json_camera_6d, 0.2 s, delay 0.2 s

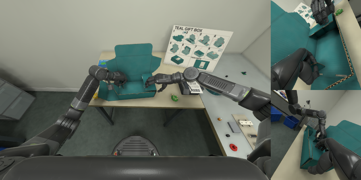R 116 -10 588, -37 48 80, -91 -36 -20, 75, tips 15 2 124, 21 92 125, 4 93 125, -12 92 122, -27 90 109. L -94 -42 664, 3 46 89, -84 49 -23, 0, tips 16 -36 106, 19 -50 108, 6 -46 60, -10 -43 56, -22 -42 51. Base. Head 0 52. Camera 557, 0 -57 -82
{"right": {"position": [0.116, -0.010, 0.588], "rotation": [-0.189, 0.800, -0.569, -0.910, -0.361, -0.205], "gripper": 0.075, "thumb": [0.015, 0.002, 0.124], "index": [0.021, 0.092, 0.125], "middle": [0.004, 0.093, 0.125], "ring": [-0.012, 0.092, 0.122], "little": [-0.027, 0.090, 0.109]}, "left": {"position": [-0.094, -0.042, 0.664], "rotation": [0.543, 0.739, -0.399, -0.839, 0.494, -0.227], "gripper": 0.000, "thumb": [0.016, -0.036, 0.106], "index": [0.019, -0.050, 0.108], "middle": [0.006, -0.046, 0.060], "ring": [-0.010, -0.043, 0.056], "little": [-0.022, -0.042, 0.051]}, "base": [0.000, 0.000, 0.000], "head": [0.002, 0.908]}

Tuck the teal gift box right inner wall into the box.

{"right": {"position": [0.112, -0.016, 0.595], "rotation": [-0.138, 0.807, -0.574, -0.918, -0.322, -0.233], "gripper": 0.057, "thumb": [0.015, 0.014, 0.124], "index": [0.021, 0.082, 0.125], "middle": [0.004, 0.083, 0.125], "ring": [-0.012, 0.083, 0.122], "little": [-0.028, 0.081, 0.109]}, "left": {"position": [-0.093, -0.033, 0.672], "rotation": [0.539, 0.733, -0.416, -0.842, 0.486, -0.235], "gripper": 0.000, "thumb": [0.020, -0.054, 0.095], "index": [0.024, -0.034, 0.095], "middle": [0.006, -0.045, 0.063], "ring": [-0.010, -0.042, 0.056], "little": [-0.022, -0.042, 0.051]}, "base": [0.000, 0.000, 0.001], "head": [0.002, 0.908]}
